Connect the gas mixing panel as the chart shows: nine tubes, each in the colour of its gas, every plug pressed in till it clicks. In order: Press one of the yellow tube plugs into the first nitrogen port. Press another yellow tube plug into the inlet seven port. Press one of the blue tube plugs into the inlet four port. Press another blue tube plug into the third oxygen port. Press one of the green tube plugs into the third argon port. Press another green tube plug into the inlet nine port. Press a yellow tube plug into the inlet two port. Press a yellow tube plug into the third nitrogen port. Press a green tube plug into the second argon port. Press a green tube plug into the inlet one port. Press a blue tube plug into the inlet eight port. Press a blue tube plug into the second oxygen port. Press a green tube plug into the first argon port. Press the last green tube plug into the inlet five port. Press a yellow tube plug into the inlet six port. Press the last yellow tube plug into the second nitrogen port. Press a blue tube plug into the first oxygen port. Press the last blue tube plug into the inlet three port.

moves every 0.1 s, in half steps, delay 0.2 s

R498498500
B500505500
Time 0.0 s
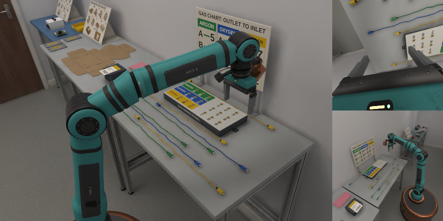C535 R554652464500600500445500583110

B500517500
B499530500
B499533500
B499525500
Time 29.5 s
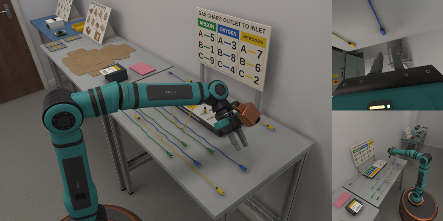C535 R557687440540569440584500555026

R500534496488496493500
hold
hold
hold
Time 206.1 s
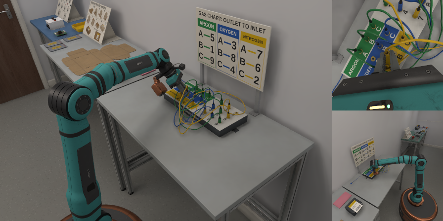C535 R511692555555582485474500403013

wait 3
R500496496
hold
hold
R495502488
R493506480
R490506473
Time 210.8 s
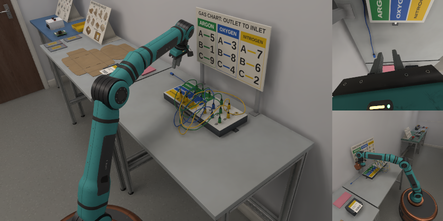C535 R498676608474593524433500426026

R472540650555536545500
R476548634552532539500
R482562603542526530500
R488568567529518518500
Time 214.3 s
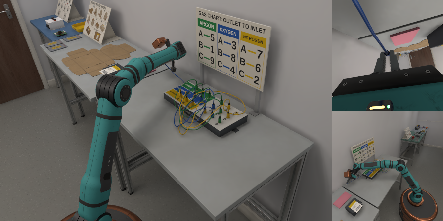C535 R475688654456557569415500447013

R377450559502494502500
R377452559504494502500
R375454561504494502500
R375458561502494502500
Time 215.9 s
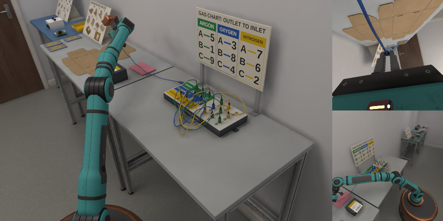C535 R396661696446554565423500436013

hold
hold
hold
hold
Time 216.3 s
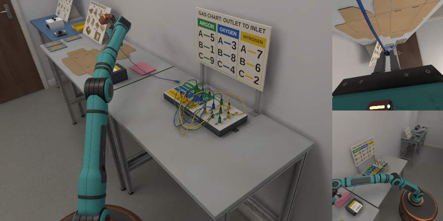C535 R392660698445553565424500435013

hold
R500466498498500496500
R500436496494498494500
R505424490492498492500
R511434481489498491500
R515442475489498491500
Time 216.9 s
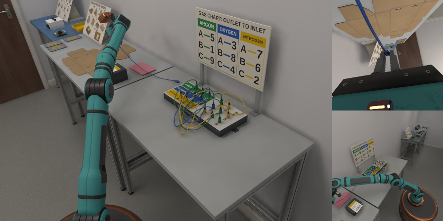C535 R392656698446555564424500435013

R518450467489498491500
R531472452487496489500
R544492433485496487500
R555504417481496485500
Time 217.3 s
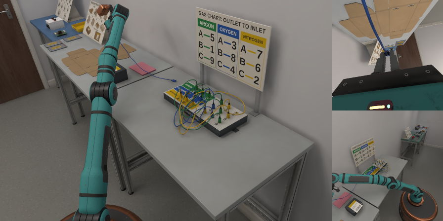C535 R394646696448561560424500434013

R566512398479496481500
R578522387475494475500
R587526375472494474500
R595526368472494472500
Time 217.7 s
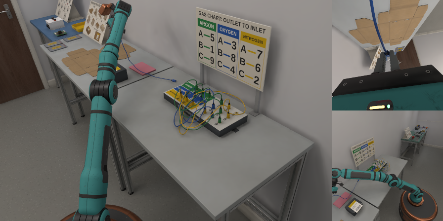C535 R402646684452570552426500433013

R595528368470494472500
R597528368470494472500
R599528372470494472500
R601526374472494472500
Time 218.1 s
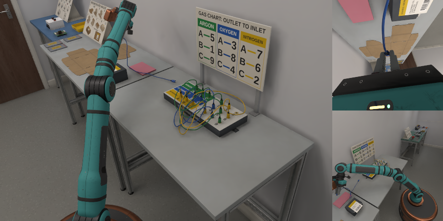C535 R417651663462584539428500430013

R605526376472494470500
R607526378472494470500
R609526382472494470500
R612526383472494472500
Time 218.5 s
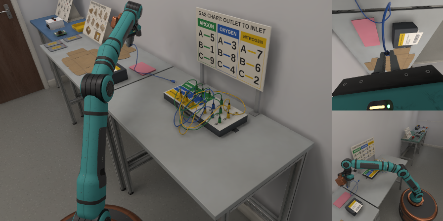C535 R434656643475594524431500428013

R616526385474494471500
R618526387474494469500
R620526391474494469500
R622526393474494469500
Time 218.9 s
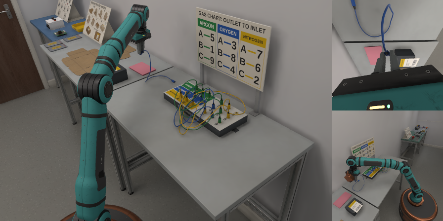C535 R452661623490599509434500425013

R626526397476494469500
R628526399476494469500
R628524399476494469500
R627524401476494469500
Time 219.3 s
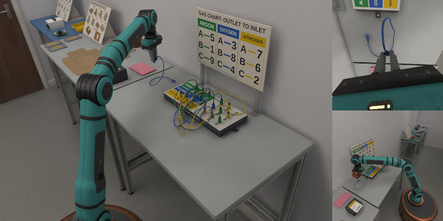C535 R472666606506600494436500423013

R629524401476496469500
R627526403478494467500
R621540407478494467500
R607558418478494467500
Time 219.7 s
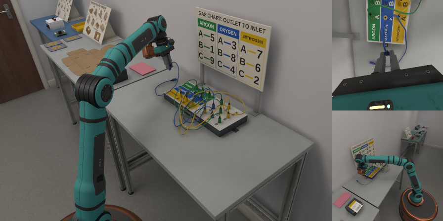C535 R493671589523596482439500421013

R577576442480494471500
R544586467483496477500
R517580485487496483500
R506566496491498486500
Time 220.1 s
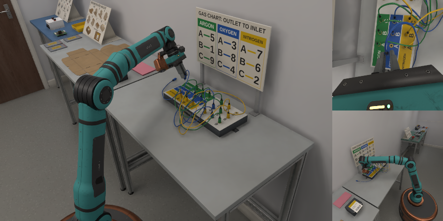C535 R511680575540587471441500419013

R502540498
hold
hold
R498498498
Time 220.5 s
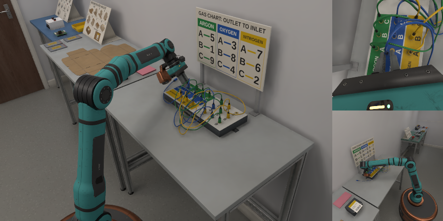C535 R514692573547581466443500418013

hold
hold
R499500490
R501504482
R501504474
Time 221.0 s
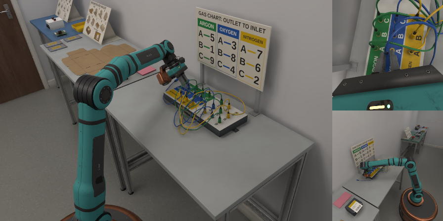C535 R513692573548581466443500418013

R500502472
R499506480
R499512488
R500518494
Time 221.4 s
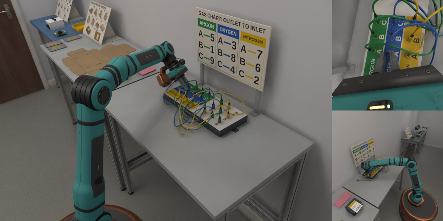C535 R514693570548581467443500418013

R500518496
R500520498
R500522498
hold
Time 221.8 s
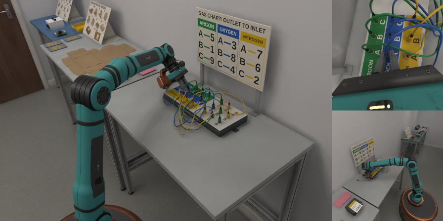C535 R513695569549581466443500418013

hold
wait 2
R500502498
R500494498
hold
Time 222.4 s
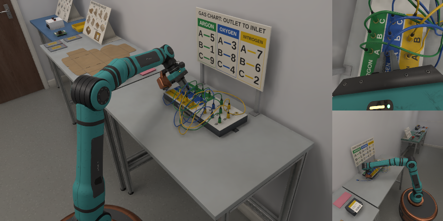C535 R514697569549581466443500418013

R498492498
hold
hold
R498492498502498500513
hold
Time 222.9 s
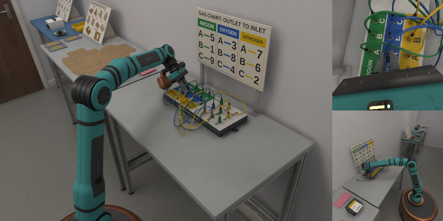C535 R514697569548581466443500418013

R498494498500500500500
hold
R500482498500502502500
R500452498504504504500
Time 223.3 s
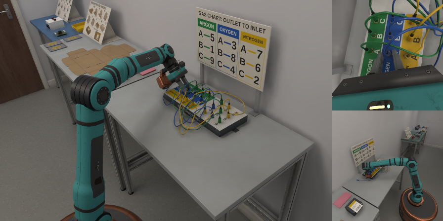C535 R513696569548581467443500418026

R500420500506510508500
R496398502511516511500
R489398519517528519500
R480414539528542530500
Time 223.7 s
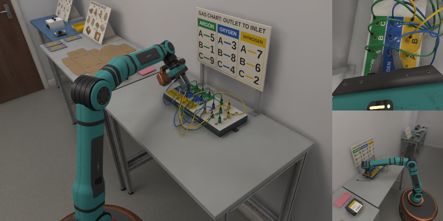C535 R513690569545583467441500419026

R471442562538556538500
R468466576548564539500
R465482580554566537500
R463492582560568533500
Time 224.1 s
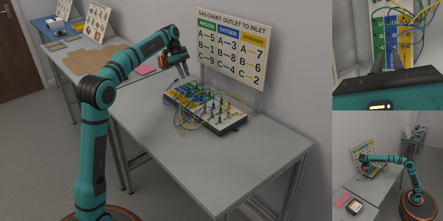C535 R511676575526592472425501433026

R463500582564568528500
R465506584565568522500
R463512584567568514500
R465522584569568508500
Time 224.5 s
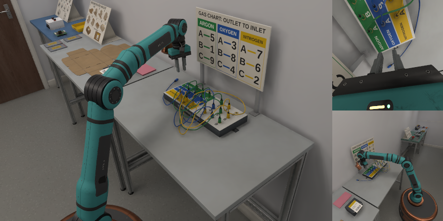C535 R505674589502600498406501467026

R465528582570568500500
R466534580572568494500
R468538578567566488500
R472538570563564482500
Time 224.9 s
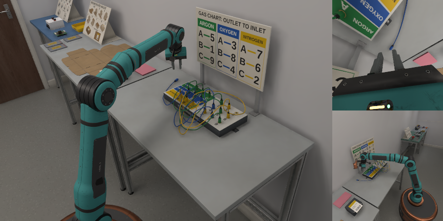C535 R500677603503594535400501506026

R476540563555558479500
R489546553547548479500
R503552544539538480500
R514556533529528484500
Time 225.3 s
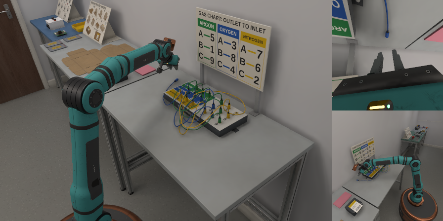C535 R496684616528576559409501542026

R515550525521520487500
R511534515514512491500
R506518506
R502506500504504498500
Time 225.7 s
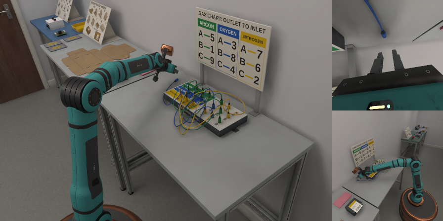C535 R497693622547561564419500559026

R500500498
hold
hold
hold
